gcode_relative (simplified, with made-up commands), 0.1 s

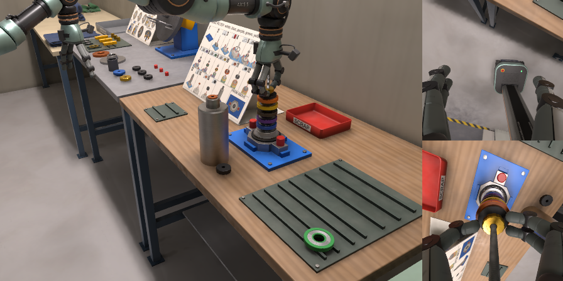R 661 -340 170, 0 0 -100, -100 -5 0, 36, tips 0 -27 129, 12 26 131, -12 26 130. L 458 259 179, 0 0 -100, 0 -100 0, 126, tips 0 75 145, 12 -74 147, -12 -74 147. Base. Camera -168 -852 550, 66 58 -48, 64 -76 -3

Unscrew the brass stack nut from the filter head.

T1 G91 G1 X0.0 Y0.0 Z0.0 A0.0 B0.0 C0.0 S36.1
